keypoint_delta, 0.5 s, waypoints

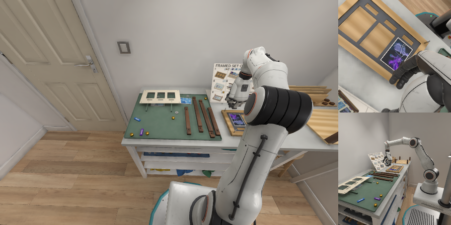R 436 488 628, -1 79 61, 1 61 -79, 60, tips 22 26 176, 34 107 178, 9 107 178, -14 57 93, -31 56 85. Base. Camera 609, 0 71 70, 100 0 0

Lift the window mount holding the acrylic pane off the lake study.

R500500500501500500501500500t500500500i500500500m500500500r500500499l500500500 B491642501
